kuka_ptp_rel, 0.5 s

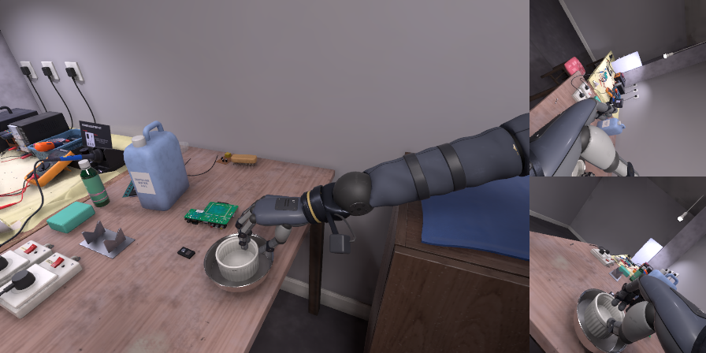R joints 15 38 -37 71 32 -3 10, 597 -303 91, 44 9 -89, 86 26 45, 20, tips 15 29 124, 21 65 125, 4 64 125, -13 65 121, -28 67 109. L joints 11 15 -16 114 -135 35 -91, 570 49 449, 30 -94 17, -92 -24 31, 96, tips 15 12 123, 21 -106 124, 4 -106 125, -13 -107 122, -28 -104 102. Torso joints 858. Camera 382 35 492, 40 -75 -52, -90 -43 -7

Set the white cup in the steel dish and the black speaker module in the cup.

R: PTP_REL {A1 -0.91, A2 0.75, A3 1.72, A4 2.91, A5 -0.31, A6 -2.21, A7 0.16}
R: GRIP(21.2)
R: SET_thumb({thumb_x -0.1, thumb_y -1.3, thumb_z 0.5})
R: SET_index({index_x 0.0, index_y 1.5, index_z 0.5})
L: PTP_REL {A1 -0.03, A2 -0.01, A3 0.01, A4 0.05, A5 -0.04, A6 0.02, A7 0.02}
